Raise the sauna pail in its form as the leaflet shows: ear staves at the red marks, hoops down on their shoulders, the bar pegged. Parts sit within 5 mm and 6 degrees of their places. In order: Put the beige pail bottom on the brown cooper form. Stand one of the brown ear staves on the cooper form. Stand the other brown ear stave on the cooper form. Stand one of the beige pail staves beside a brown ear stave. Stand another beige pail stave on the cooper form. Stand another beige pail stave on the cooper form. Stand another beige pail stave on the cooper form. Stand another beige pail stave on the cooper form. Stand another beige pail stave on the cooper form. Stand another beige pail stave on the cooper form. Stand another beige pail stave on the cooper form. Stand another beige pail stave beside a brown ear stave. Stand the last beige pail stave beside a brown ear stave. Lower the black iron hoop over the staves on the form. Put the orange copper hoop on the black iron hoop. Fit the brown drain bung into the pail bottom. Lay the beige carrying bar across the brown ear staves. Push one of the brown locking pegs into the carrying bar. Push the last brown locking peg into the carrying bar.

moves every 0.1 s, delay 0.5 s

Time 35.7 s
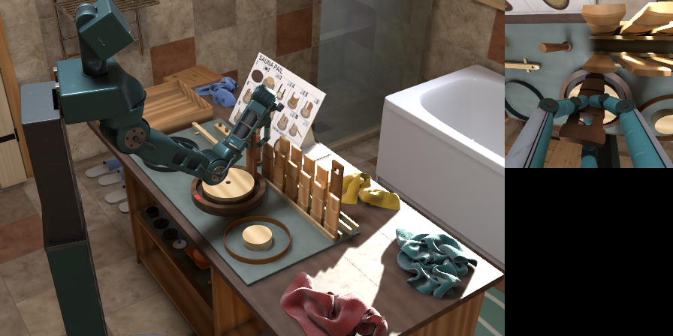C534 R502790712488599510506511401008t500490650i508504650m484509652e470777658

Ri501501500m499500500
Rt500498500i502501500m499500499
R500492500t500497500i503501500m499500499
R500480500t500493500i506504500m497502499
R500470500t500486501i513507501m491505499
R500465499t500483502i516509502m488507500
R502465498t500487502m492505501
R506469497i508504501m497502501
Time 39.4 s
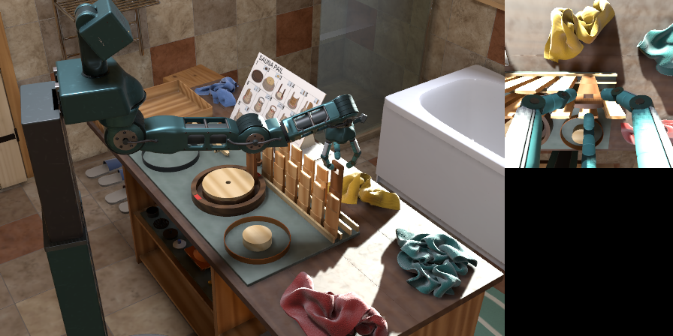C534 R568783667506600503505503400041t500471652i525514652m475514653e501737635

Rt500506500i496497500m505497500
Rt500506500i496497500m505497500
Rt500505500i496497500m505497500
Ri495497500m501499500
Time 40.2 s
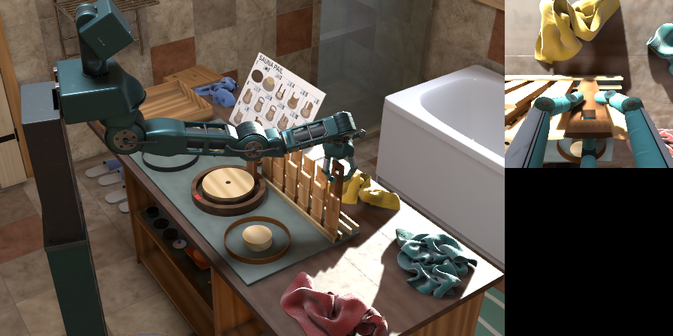C534 R568793667506600503504503400019t500482653i516509653m485509654e500740635

Rt500511496i488493492m516491492
Rt500515493i483490488m521488487
hold
Ri486492491m521488488
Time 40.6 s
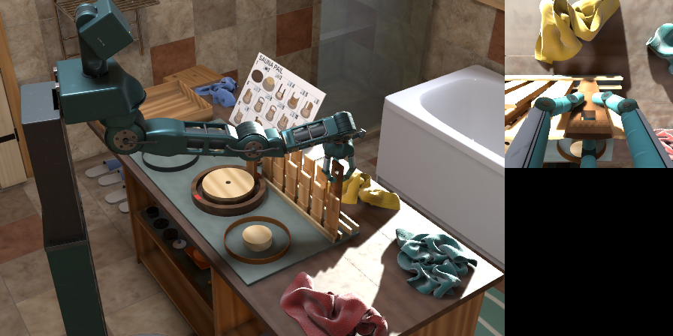C534 R568793667506600503504503400017t500482652i512507653m484509654e500740635

Rt500507496
hold
hold
R501499501
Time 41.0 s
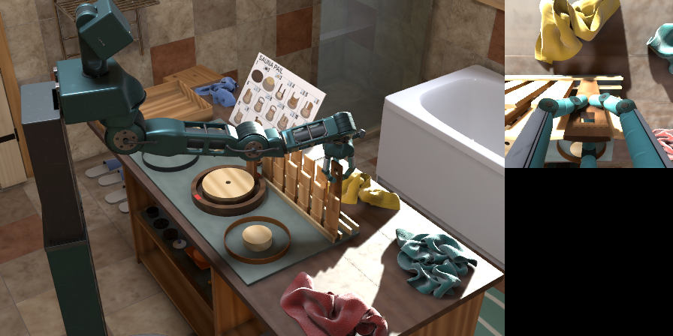C534 R568793667506600503504503400008t500490649i507504650m484509653e500740635

hold
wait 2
R500498500
R500494500e499497499
R500488500e500489499
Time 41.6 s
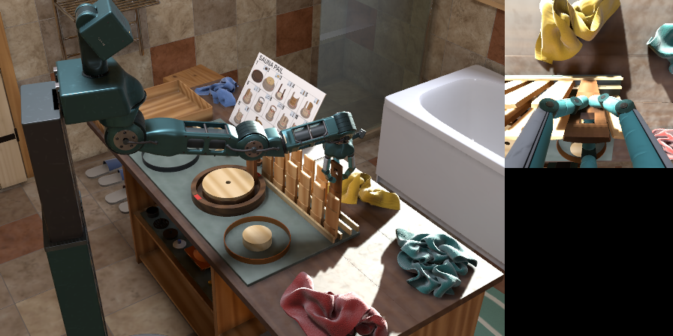C534 R568793668506600503504503400008t500491649i507504650m484509653e500740636

R500481500e500483499
R500475500e500480499
R500474500e500480499
R500477500501500500500e500480499
R500480500e500480499
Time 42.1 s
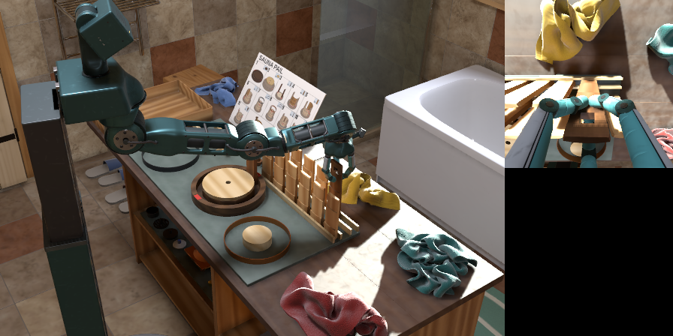C534 R568791668506600503504503400008t500491649i507504650m484509653e500738636

R500481500e500481500
R500481500e500482500
R499483500e500483500
R499480500e500480500
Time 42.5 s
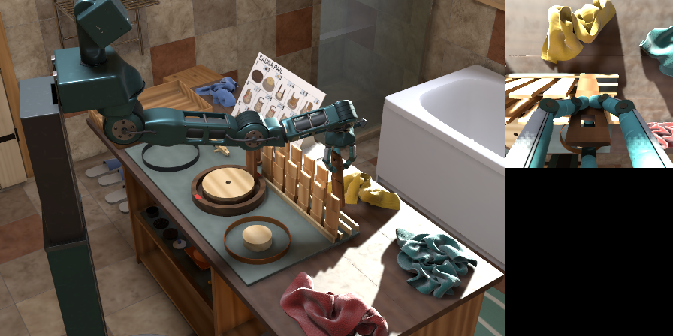C534 R568781668506600504504503400007t500491649i507504650m484509654e500729635

R500479500e500478500
R500480500e500479500
R500480500e500480500
R500480500e500481500
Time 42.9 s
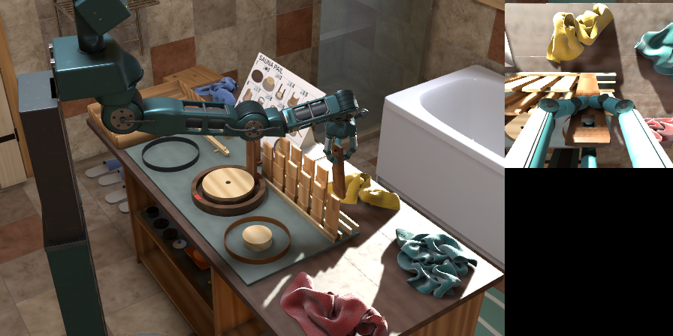C534 R568773668506600504504504400007t500491649i507504650m484510654e500721635

R500480500e500481500
R499482500e500482500
R500481500e500480500
R500483500e500481500
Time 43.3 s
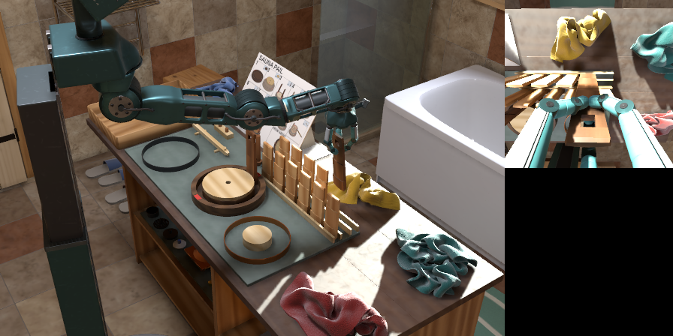C534 R568765668506600504504504400007t500491649i507504650m484510654e500712635

R500488500e499484500
Re499491500
R500499500
hold
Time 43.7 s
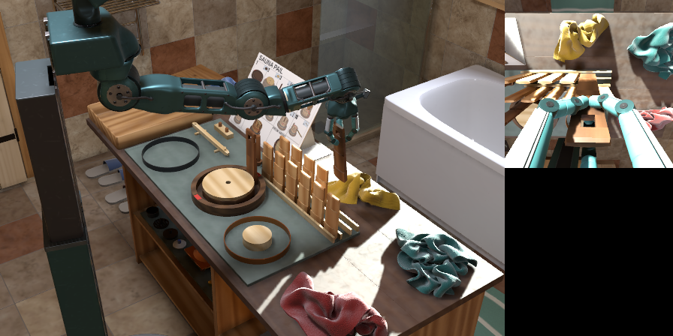C534 R568757668506600504504504400007t500491649i507504650m484510654e500704635

hold
hold
R495490502500500501500
R490482504500500502500
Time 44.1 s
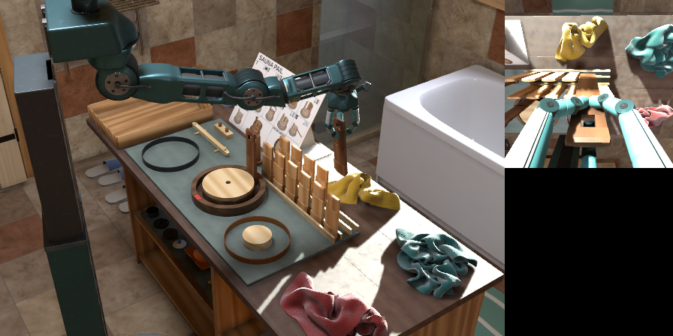C534 R568753668506600504504504400007t500491649i507504650m484510654e500700635

R481481507500500503500
R472485510500500504500
R461492512501501504500
R453499513501502504500
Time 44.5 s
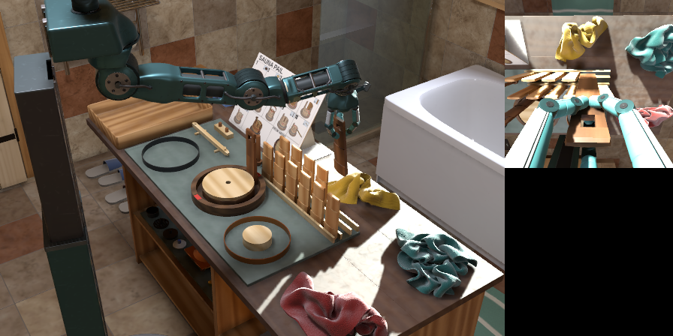C534 R567751668505600504504504400007t500491649i507504650m484510654e500701635

R446506514502502503500
R443509515502502502500
R442514515502502501500
R442518514501502501500
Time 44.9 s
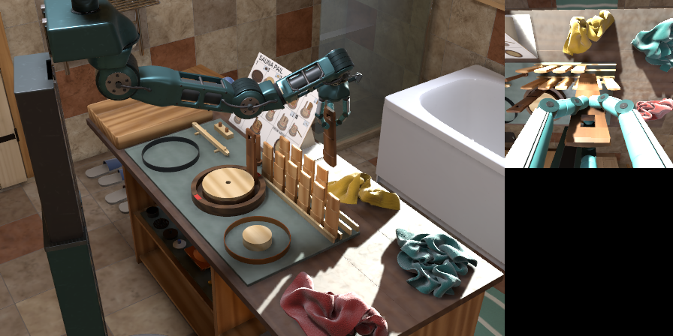C534 R556746671501600505504505400007t500491649i507504650m484510654e496712637

R443520513501502500500
R444521513501502500500
R443522512
R443522511499500501500
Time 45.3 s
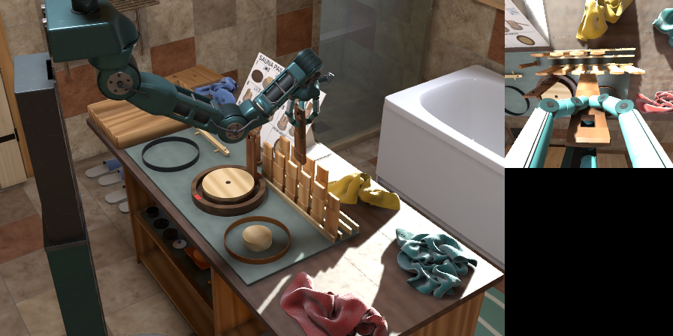C534 R533749677499600507501507400007t500491649i507504650m484509654e483733640

R443521509498499501500
R443521508497499501500
R443522507497498501500
R444523506496497502500
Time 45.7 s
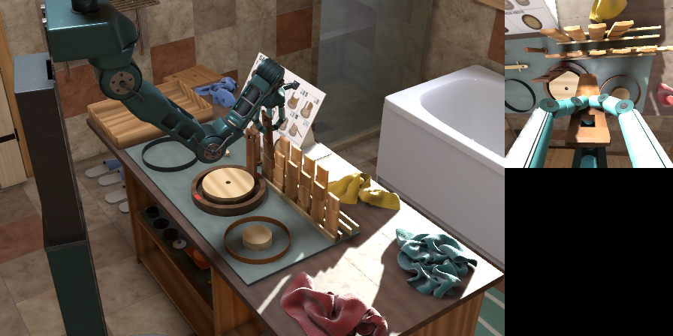C534 R509758682500600509498509400007t500491649i507504650m484509654e465749641

R448523504496497502500
R454523503496497502500
R465519501497498501500
R477514501498499501500
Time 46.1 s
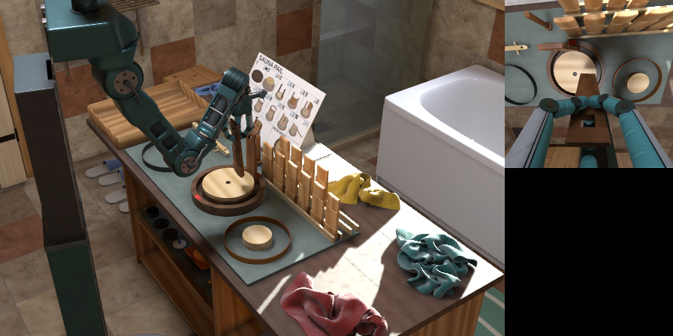C534 R484768685500600505500505400007t500491649i507504650m484509654e447759639

R487508501
R494504501
R498501500
hold
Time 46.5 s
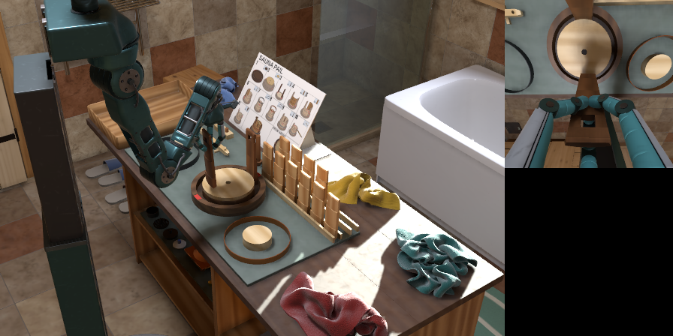C534 R465777686498600499504499400007t500491649i507504650m484509654e433764634

hold
hold
hold
R502504500497498502500
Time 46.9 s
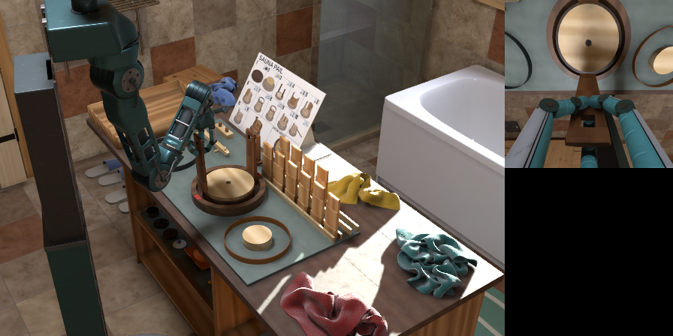C534 R461779686497600498504498400007t500491649i507504650m484509654e430764633

R503508501495496504500
R503509501
R503509501
R502508501
R501507500
R501508500
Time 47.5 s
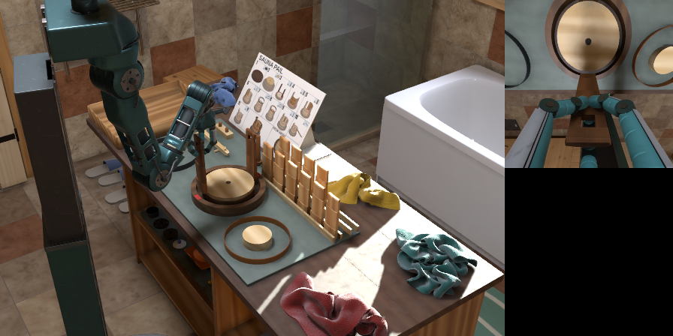C534 R461781686494600494507495400007t500491649i507504650m484509654e431764634

R501510500
R501511501
R501512501
R500510500
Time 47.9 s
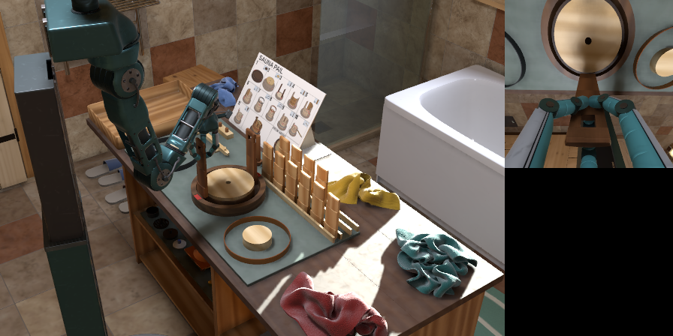C534 R462785687494600493507494400007t500491649i507504650m484509654e431764633

R500506500
R500502500
hold
hold
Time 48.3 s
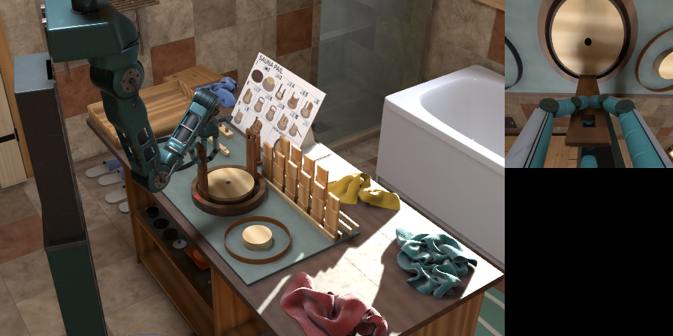C534 R463789687494600494507494400007t500492649i507504650m484509654e429764632

Rt500503498i491495493m519489489
Rt500492502i503502499m507496495
Rt500481503i516509502m494504498
R500499500t500477504i521512503m489507499
R500489500t500482502i521512503m487508500
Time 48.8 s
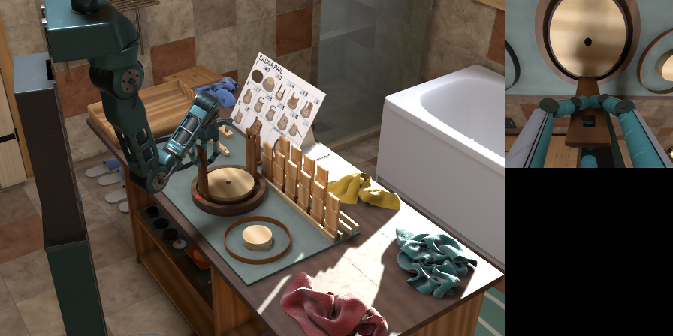C534 R463791687494600494507494400007t500492649i507504650m484510654e429765631

R500478500t500492501i511506501m492505501
R500469500t500498500i503502500m497502500
R500466500t500501500
R503466500500501500500
R508471499501503500500
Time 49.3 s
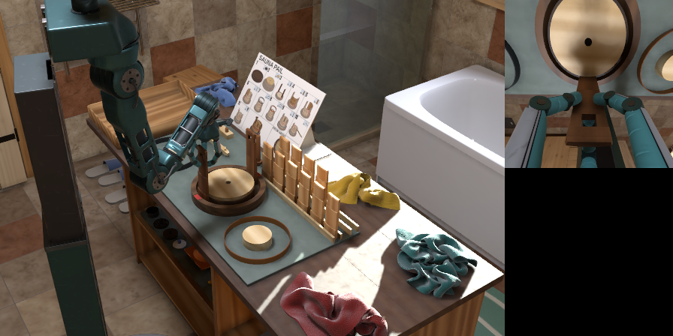C534 R463790687494600493507494400038t500471652i522513652m477513652e429765631

R519478496503507499500
R530485492503512499500
R544493487502517499500
R555500483502520498500
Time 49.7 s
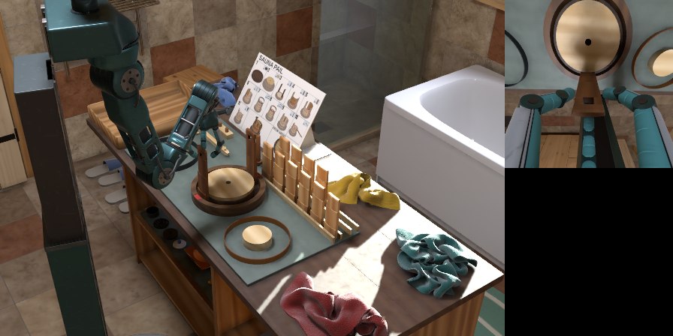C534 R463777687494600494507495400049t500467652i529517652m472516652e435762638

R560506480501521498500
R561509479501521498500
R561511478500521498500
R561512477500521497500
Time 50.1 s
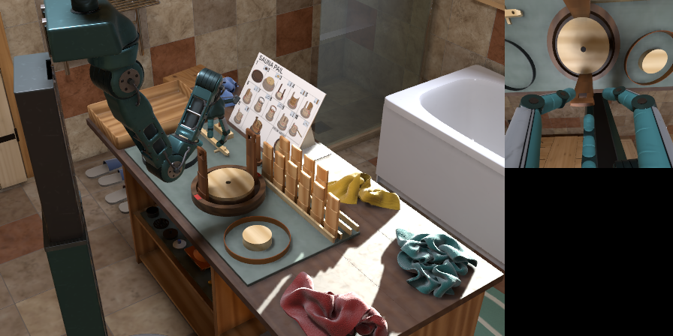C534 R472769685495600498494498400049t500468652i529517652m472516652e442760639

R561513477500521497500
R561514477501521497500
R560515477501520497500
R559517477500520496500
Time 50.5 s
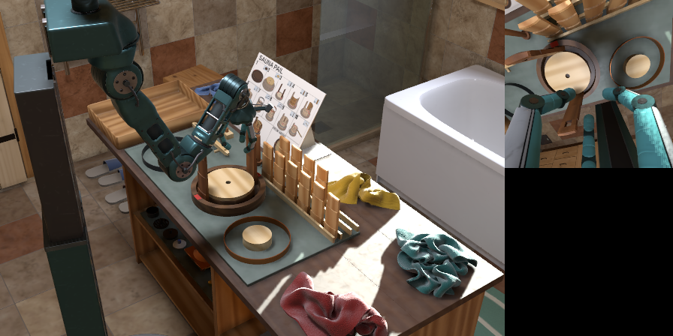C534 R498771677496600502464500407049t500468652i529517652m472516652e451758636

R556519477500519496500
R550520479500517497500
R538519484500513497500
R525518490500509497500
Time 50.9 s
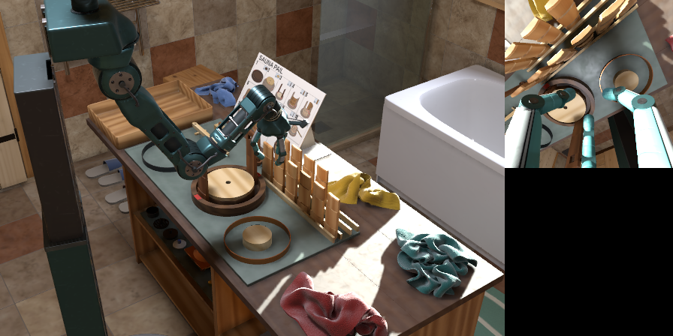C534 R523777668499600503438502421049t500468652i529517652m472516652e461753634

R513513495500505498500
R505508498500503499500
hold
R500501500500500499500
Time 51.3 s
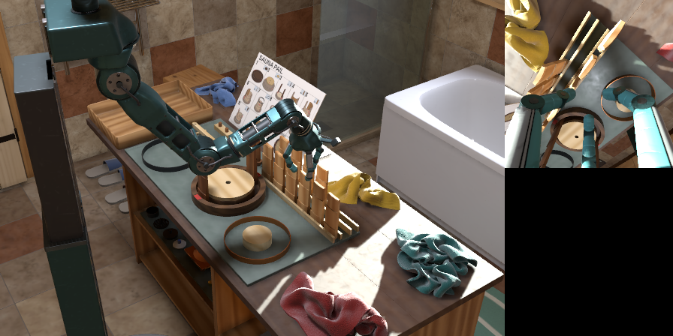C534 R546784659503600503420504440049t500468652i529517652m472516652e469748632

hold
hold
hold
hold
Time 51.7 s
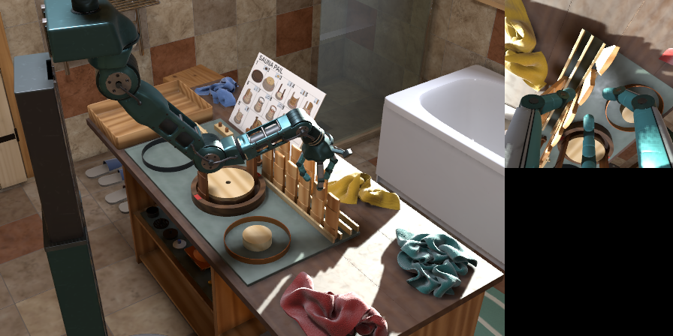C534 R551789657505600503416506446049t500468652i529517652m472516652e470747631

R499501500
hold
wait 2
R500509501t500505500i496497500m504497500
R500519501t500511500i491495500m509495500
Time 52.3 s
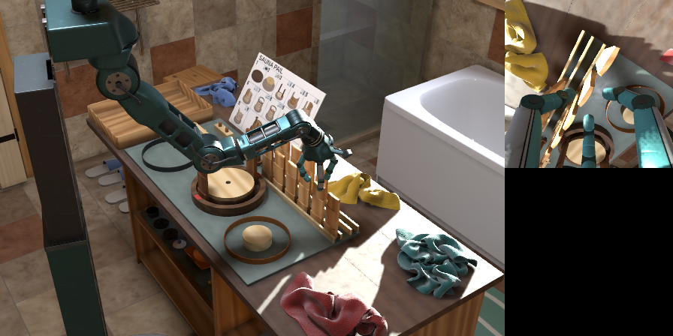C534 R551789657506600503416506446049t500468652i529517652m472516652e470748631

R500523501t500512500i490494500m510494500
R500519500t500512500i490494500m510494500
R500511500t500505500i491495500m509495500
R500504500t500505500i496497500m504497500
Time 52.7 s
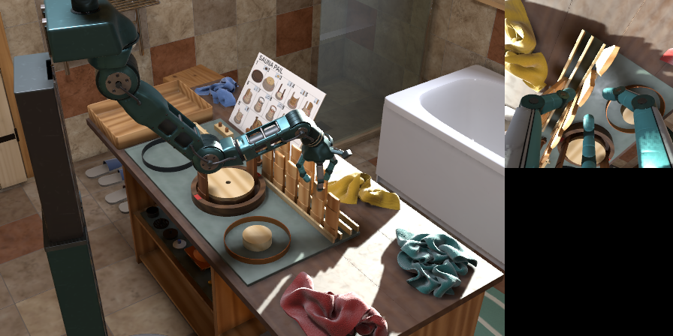C534 R551791657506600503416506446047t500469652i528516652m472516652e470748631

Rt500501500i499499500m501499500
Rt500505498i495497497m505497497
Rt500509495i490494494m510494494
Rt500511494i487493492m513493492
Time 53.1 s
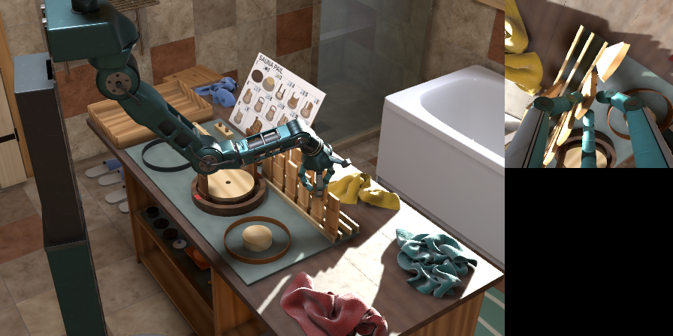C534 R551799657505600503416506446020t500483653i516509653m484509653e469749631

Ri491494495m510494494
R500498500i493496496m507496496
R500489500i495496497m506496497
R499479499i495496497m505496497
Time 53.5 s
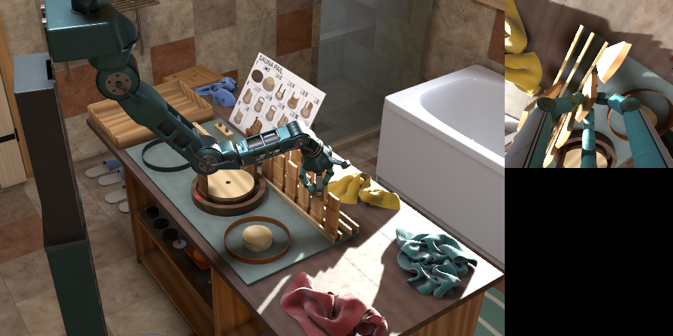C534 R551799657505600503416506446014t500484652i513507651m487508651e469749631

R494477496500499501500i495496497m505495497
R486480493498498503500t500512494i495495497m505495497
R473483491497497504500i496495497m505495497
R460485492497495503500i496495497m504495497
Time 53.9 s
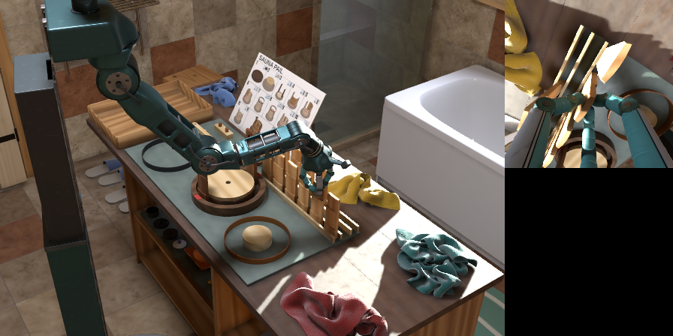C534 R551797657505600503416506446011t500483652i510506650m490506650e469749631

R447488499498493502500i496495497m504494497
R439490507499490501500i496494497m504494497
R436493513499489500500t500513494i496494497m504494497
R436495516500489500500i497494497m504494497
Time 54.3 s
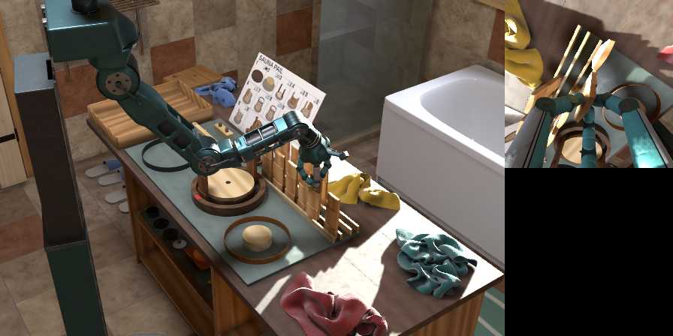C534 R545788654503600501417503444011t500483652i510506650m490506650e467750630

R437496519501489500500i497494498m503494498
R437497520502488499500i497494498m503493498
R437498521502488499500i497494498m503493498
R437500520502488500500i497493497m503493497
